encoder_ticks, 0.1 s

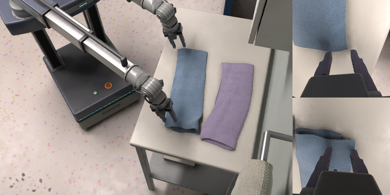R joints -17 210 215 7 -77 57, 883 112 846, 18 17 -97, -63 -74 -25, 36. L joints 15 61 64 -11 -81 -50, 579 360 845, 10 22 -97, -57 -79 -23, 36. Torso joints 588. Camera 1419 -190 2105, -47 19 -86, 51 86 -9
1856,210,215,2124,1170,2692,36,2221,61,64,1925,1123,1480,36,588

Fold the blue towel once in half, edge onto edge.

1856,218,223,2101,1115,2697,36,2231,72,75,1980,1097,1462,37,588
